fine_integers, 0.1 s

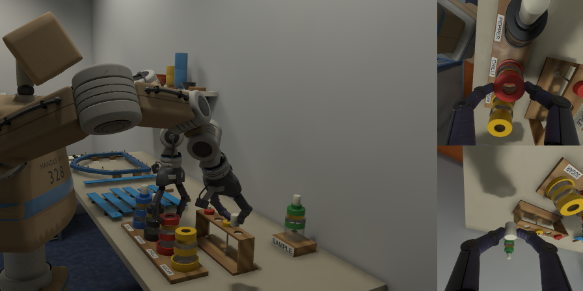R 523 -150 191, 37 37 -85, -70 71 0, 15, tips 0 -15 145, 0 16 145. L 377 61 117, 0 0 -100, 80 60 0, 47, tips 0 31 145, 0 -33 146. Base. Camera 346 -1041 527, 14 97 -18, 99 -14 4
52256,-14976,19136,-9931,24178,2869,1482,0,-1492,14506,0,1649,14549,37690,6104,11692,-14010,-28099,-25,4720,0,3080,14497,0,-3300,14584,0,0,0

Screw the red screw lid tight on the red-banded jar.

52268,-14979,19113,-9934,24183,2866,13,0,1718,12609,0,-3242,10658,37626,6122,11127,-20080,-24128,-29,3251,0,-1257,12304,0,2716,10792,-7,-23,-3
